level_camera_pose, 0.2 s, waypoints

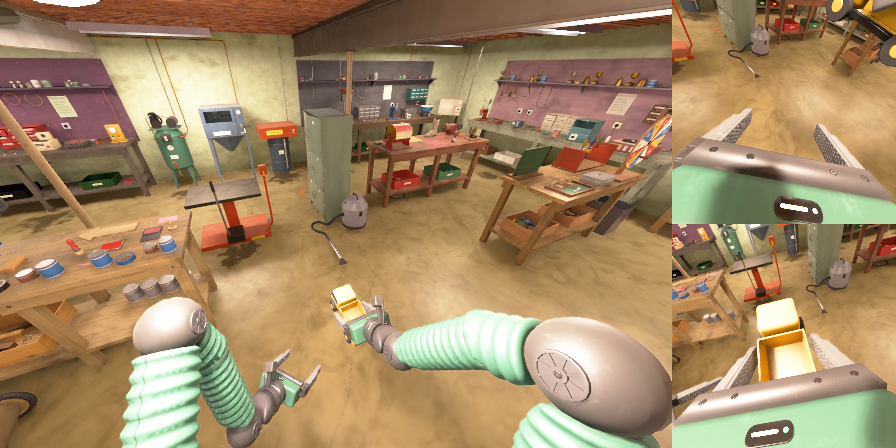R 49 646 428, -34 57 74, 91 0 42, 88. L -112 795 340, 34 58 74, 91 0 -41, 105. Base. Head 0 35. Camera 1860, 0 58 82, 100 0 0
R512662357466557574591500542088 L472699335534558574591500459105 B500500500 E500500

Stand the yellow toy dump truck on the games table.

R512661357466557574591500542080 L472699335534557574591499459105 B532500497
